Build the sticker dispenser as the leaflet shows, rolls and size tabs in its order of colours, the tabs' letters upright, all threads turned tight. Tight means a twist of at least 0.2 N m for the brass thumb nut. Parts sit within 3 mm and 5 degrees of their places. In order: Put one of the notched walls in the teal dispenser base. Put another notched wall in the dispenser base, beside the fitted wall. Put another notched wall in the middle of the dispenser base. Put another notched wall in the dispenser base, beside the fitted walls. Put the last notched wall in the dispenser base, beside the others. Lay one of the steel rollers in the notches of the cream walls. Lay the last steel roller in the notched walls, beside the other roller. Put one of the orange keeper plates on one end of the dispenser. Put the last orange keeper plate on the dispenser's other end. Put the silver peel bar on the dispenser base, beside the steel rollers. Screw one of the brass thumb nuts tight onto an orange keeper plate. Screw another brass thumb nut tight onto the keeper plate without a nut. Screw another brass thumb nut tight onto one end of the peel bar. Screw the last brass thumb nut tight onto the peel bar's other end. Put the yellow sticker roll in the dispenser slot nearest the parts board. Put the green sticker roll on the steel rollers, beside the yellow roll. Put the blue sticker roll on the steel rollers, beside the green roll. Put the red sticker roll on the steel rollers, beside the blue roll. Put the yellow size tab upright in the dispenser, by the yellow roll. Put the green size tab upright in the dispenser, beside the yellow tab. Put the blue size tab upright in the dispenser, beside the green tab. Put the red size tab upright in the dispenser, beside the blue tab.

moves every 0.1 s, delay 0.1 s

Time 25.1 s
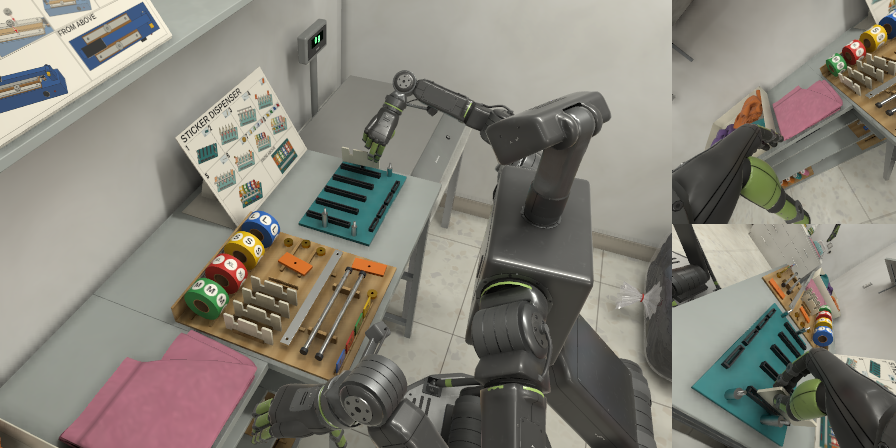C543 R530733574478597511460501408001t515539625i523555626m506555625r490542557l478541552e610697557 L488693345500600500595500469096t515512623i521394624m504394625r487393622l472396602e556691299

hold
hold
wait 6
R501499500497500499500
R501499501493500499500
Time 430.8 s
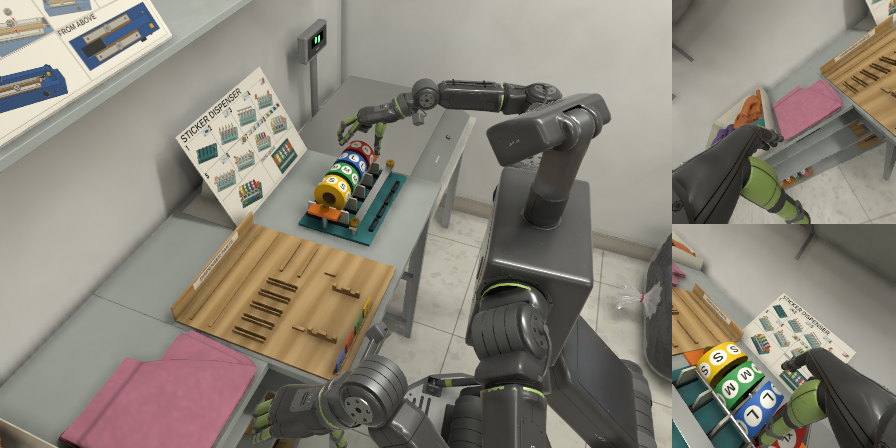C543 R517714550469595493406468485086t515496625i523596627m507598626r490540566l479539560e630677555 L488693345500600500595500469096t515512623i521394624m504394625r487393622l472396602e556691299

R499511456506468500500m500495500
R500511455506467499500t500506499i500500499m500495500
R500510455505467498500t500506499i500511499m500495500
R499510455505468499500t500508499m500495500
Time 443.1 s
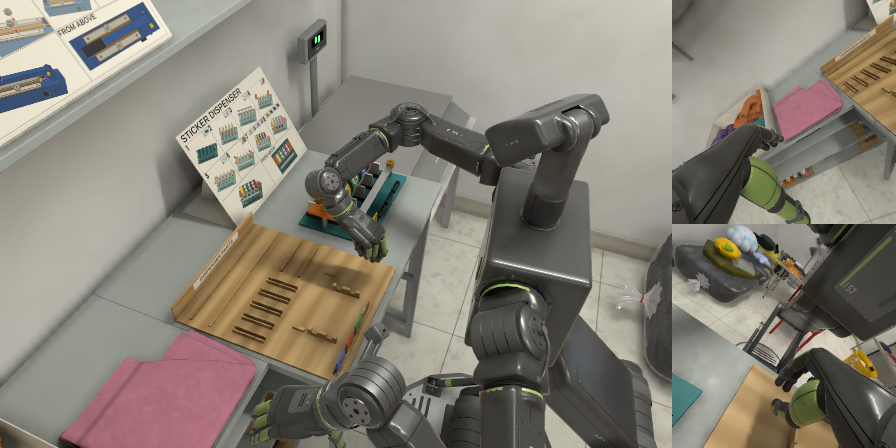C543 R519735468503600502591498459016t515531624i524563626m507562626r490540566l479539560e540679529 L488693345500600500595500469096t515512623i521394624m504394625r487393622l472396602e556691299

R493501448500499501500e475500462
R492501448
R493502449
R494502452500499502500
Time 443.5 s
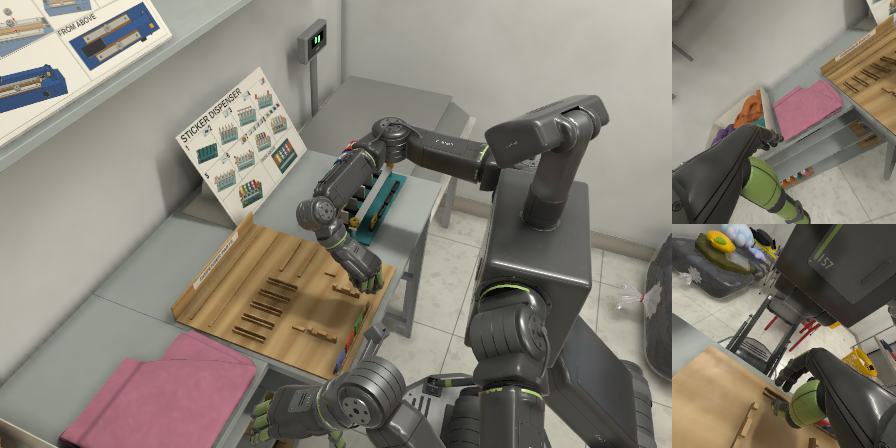C543 R515735447503600502592498460016t515531624i524563626m507562626r490540566l479539560e529681511 L488693344500600500595500469096t515512623i521394624m504394625r487393622l472396602e556691299

R496507467e490502470
R498511482
R499509494
hold
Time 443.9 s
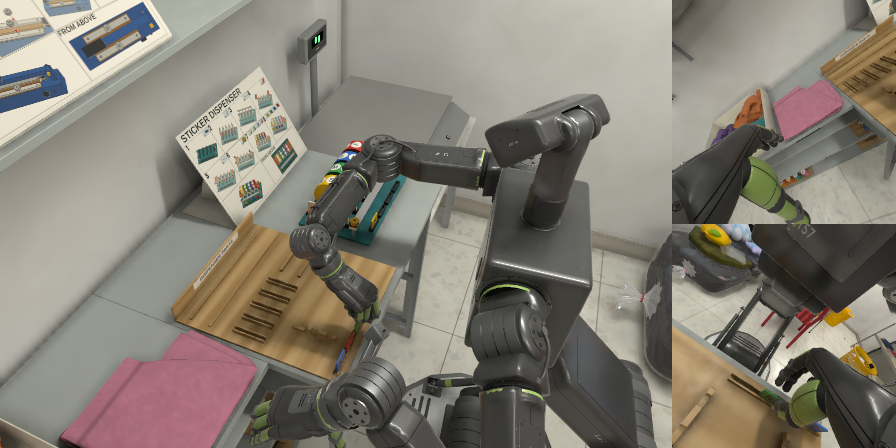C543 R513739434501600503592500461016t515531624i524563626m507562626r490540566l479539560e526682501 L488693344500600500595500469096t515512623i521394624m504394625r487393622l472396602e556691299

hold
hold
R501499500
hold
R501500501
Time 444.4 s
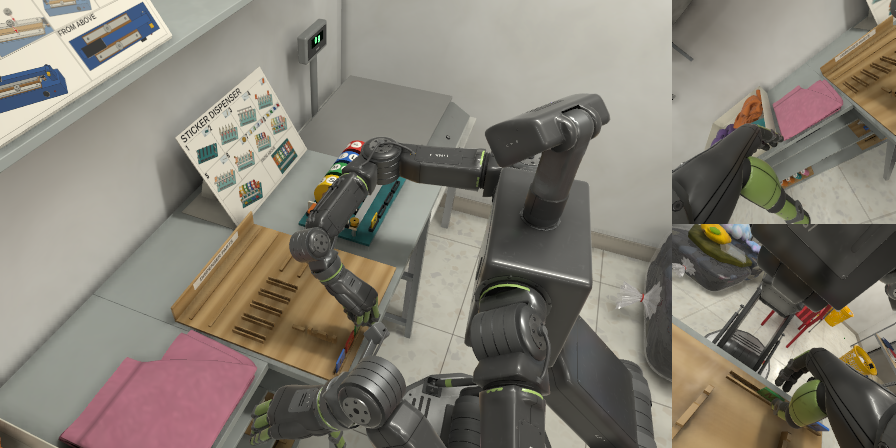C543 R513740434501600502592500461016t515531624i524563626m507562626r490540566l479539560e526682501 L488693345500600500595500469096t515512623i521394624m504394625r487393622l472396602e556691299

R501504501
R501508502
R501509501
R501507501500500501500
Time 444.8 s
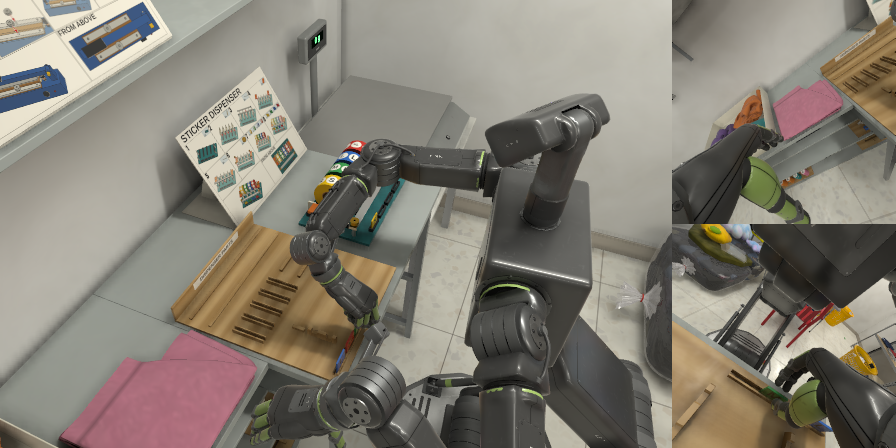C543 R513743434501600502592500461016t515531624i524563626m507562626r490540566l479539560e527684501 L488693345500600500595500469096t515512623i521394624m504394625r487393622l472396602e556691299

R501503501
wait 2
Rt500505500i500494500m500494500
hold
Rt500505500i500493500m500494500
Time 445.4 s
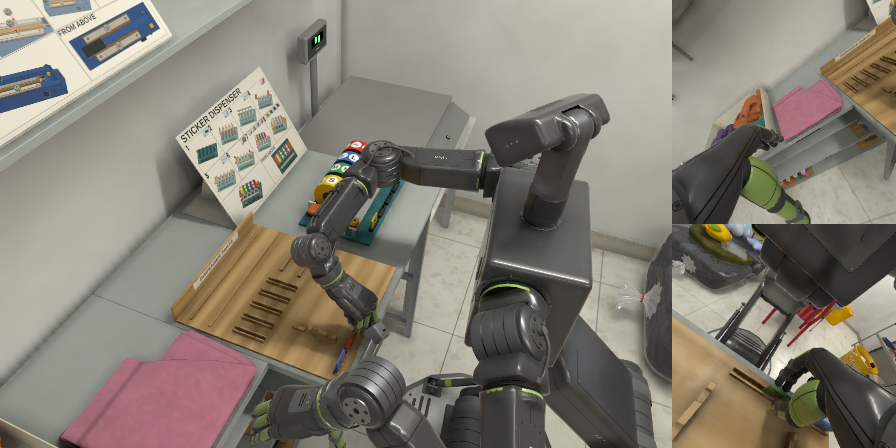C543 R513744434500600502592501461011t515533624i524560626m507559626r490540566l479539560e527685502 L488693345500600500595500469096t515512623i521394624m504394625r487393622l472396602e556691299

Rt500505500i500493500m499494500
Rt500504500i500493500m500494500
Rt500505500
Rt500504498i499497498m500498498l500500499
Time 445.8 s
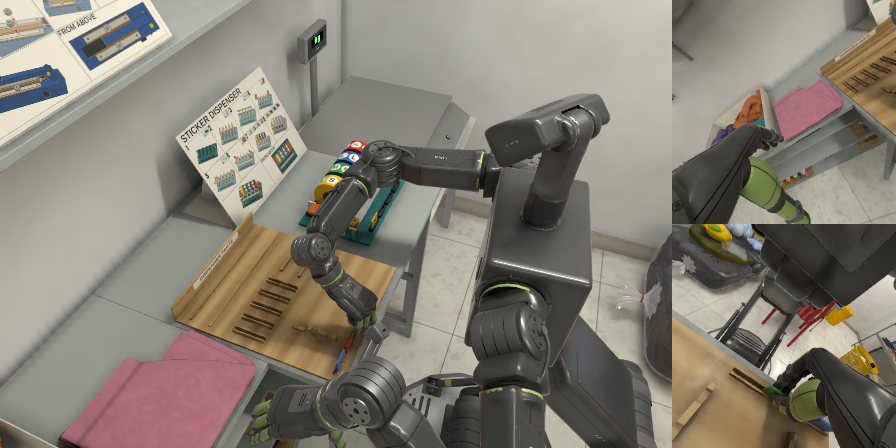C543 R513744434500600502592501461001t515537625i524553626m507553627r490540566l479539560e527685502 L488693345500600500595500469096t515512623i521394624m504394625r487393622l472396602e556691299

Rt500506497r500500498l500500497
Rr500500497
Rt501506498r500500497
R501493501t501505499r500500497l500500498
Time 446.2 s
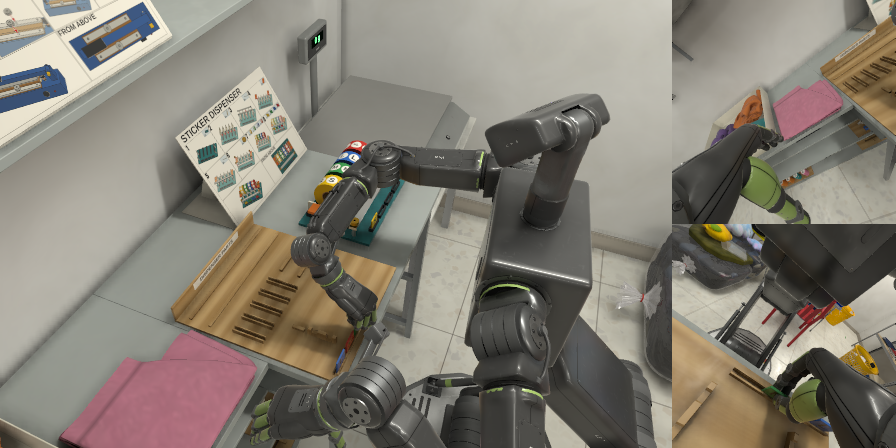C543 R513744434500600502592501461001t515538624i524553626m507553625r490540564l479539557e527685502 L488693345500600500595500469096t515512623i521394624m504394625r487393622l472396602e556691299

R501481502
R504477515e502485512
R508483535m499497499r500501499l500501499e509487530
R510488550e517493543
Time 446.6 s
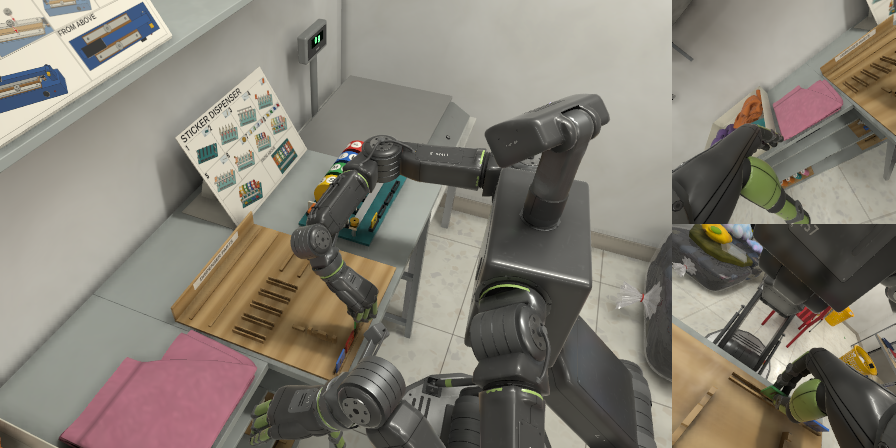C543 R515736441500600503592501461001t515538624i524553626m506554625r490540561l478540555e529680509 L488693344500600500595500469096t515512623i521394624m504394625r487393622l472396602e556691299

R511489555e521494545
R511492555r499501499e523494542
R511492554e525494538
R511491553e528495537
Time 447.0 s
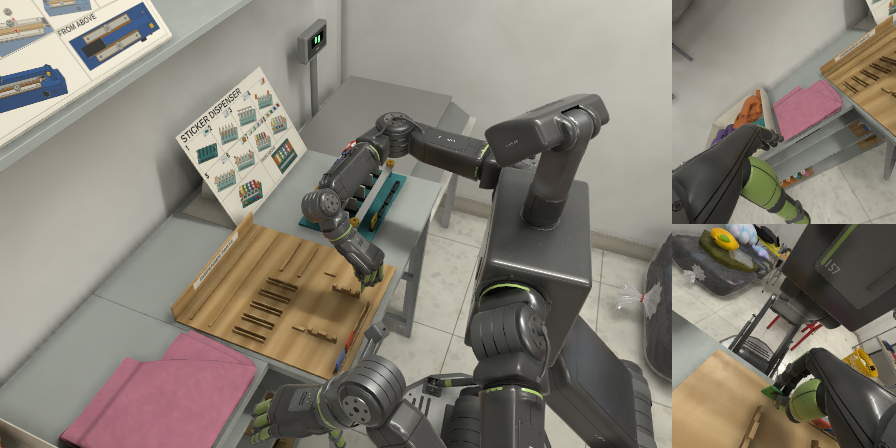C543 R519733463500600502592501461001t515538624i524553626m506553626r490541560l478540555e540677529 L488693345500600500595500469096t515512623i521394624m504394625r487393622l472396602e556691299

R511491553e530496534
R511491555e532496532
R511491555e532495528
R511491553e531494524
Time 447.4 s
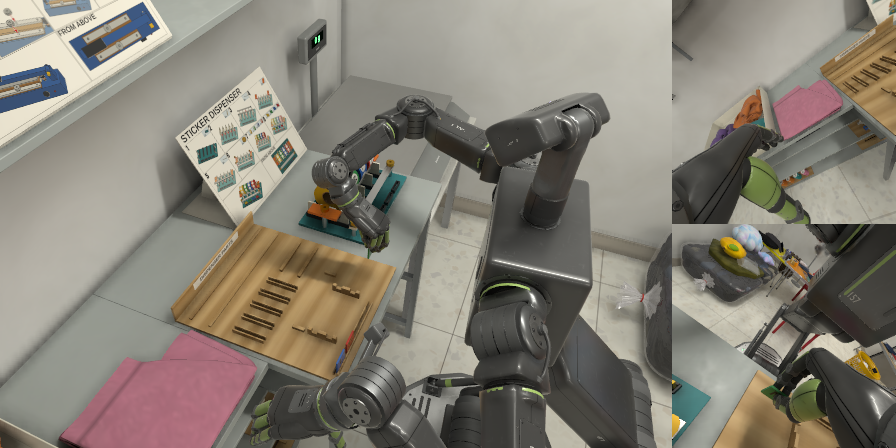C543 R524729486501600502592500461001t515538624i524553626m506553626r490541560l478541555e554675543 L488693345500600500595500469096t515512623i521394624m504394625r487393622l472396602e556691299

R511491554e534495523
R510491554501501500500e532495519
R510492554e531492516
R510492555e530483513
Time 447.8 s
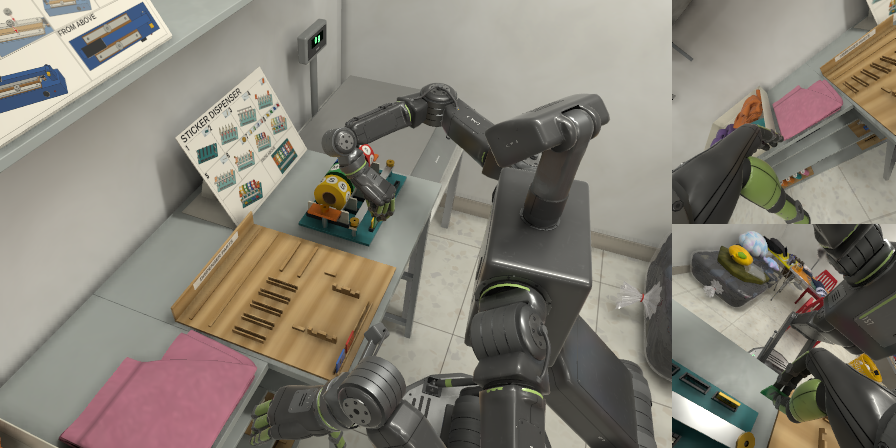C543 R529725510501600501592500460001t515537624i524553625m506553625r490541560l478541555e569673552 L488693345500600500595500469096t515512623i521394624m504394625r487393622l472396602e556691299

R510496554e525481509
R508508544e518491506
R505525527e507503503
R501533513e500509501
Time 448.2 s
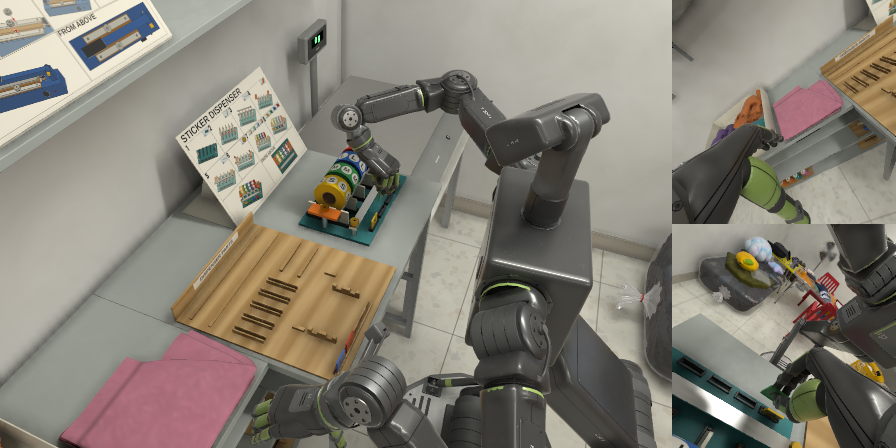C543 R533727531501600501592499460001t515537624i524553625m506553625r490541560l478541555e577669555 L488692345500600500595500469096t515512623i521394624m504394625r487393622l472396602e556691299

R500529504
R500519500
R500507500
hold
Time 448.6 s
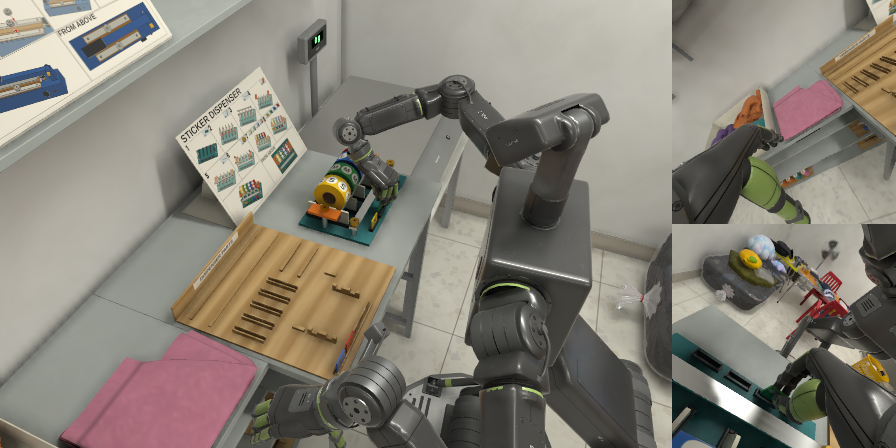C543 R533738533502600502592499460001t515537624i524553625m506553625r490541560l478541555e576672555 L488693345500600500595500469096t515512623i521394624m504394625r487393622l472396602e556691299

hold
hold
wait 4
R500501500499500498500
R501503500498499497500t499505498
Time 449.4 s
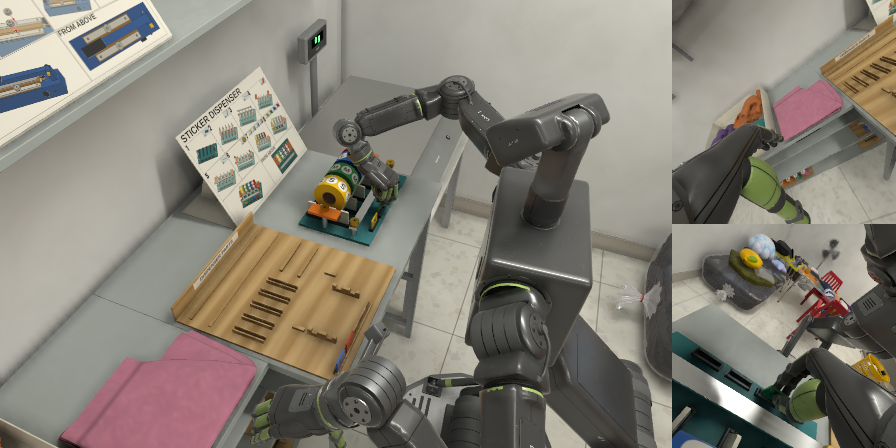C543 R533738533502600502592499460001t515537624i524553625m506553625r490541560l478541555e576672555 L488693345500600500595500469096t515512623i521394624m504394625r487393622l472396602e556691299

R501504500498499497500
R500505500
R500507500
R501507501
